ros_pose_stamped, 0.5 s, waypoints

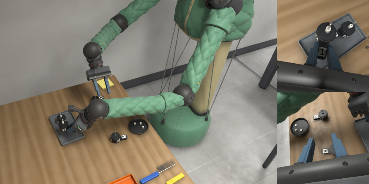R 808 403 957, -5 72 -69, 100 7 0, 40. L 990 491 861, 53 -36 -77, -56 -83 0, 21. Camera 1071 1335 1829, -32 -67 -66, -93 37 7
right_pose: {position: {x: 0.8083, y: 0.4027, z: 0.9565}, orientation: {x: -0.627, y: -0.673, z: -0.267, w: 0.288}}
right_gripper: {position: 0.0401}
left_pose: {position: {x: 0.9896, y: 0.4914, z: 0.8606}, orientation: {x: 0.899, y: -0.277, z: 0.324, w: 0.103}}
left_gripper: {position: 0.0210}

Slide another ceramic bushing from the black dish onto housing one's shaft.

right_pose: {position: {x: 0.8080, y: 0.4033, z: 0.9565}, orientation: {x: -0.626, y: -0.673, z: -0.267, w: 0.288}}
left_pose: {position: {x: 0.9920, y: 0.4927, z: 0.8282}, orientation: {x: 0.897, y: -0.278, z: 0.327, w: 0.102}}
left_gripper: {position: 0.0001}
